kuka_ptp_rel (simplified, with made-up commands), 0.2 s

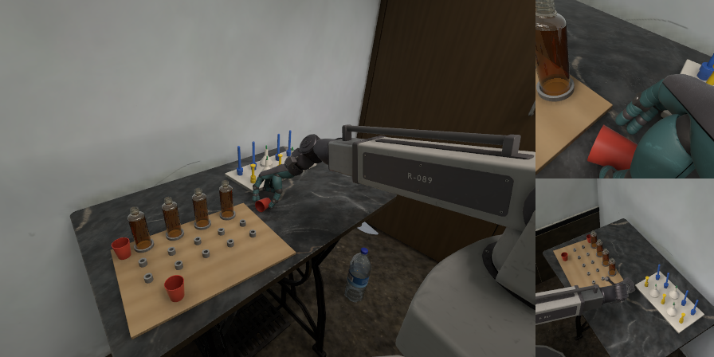R joints -3 77 71 42 -55 -31, 641 171 25, -20 39 -90, 90 43 -1, 45, tips 15 17 122, 24 78 123, 6 77 123, -8 32 78, -18 32 70. Torso joints 561. Base. Camera -5 488 499, 78 -40 -48, -45 -89 1

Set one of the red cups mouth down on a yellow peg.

PTP_REL {A1 2.40, A2 -1.63, A3 13.3, A4 8.06, A5 -4.06, A6 -2.93}
GRIP(45.2)
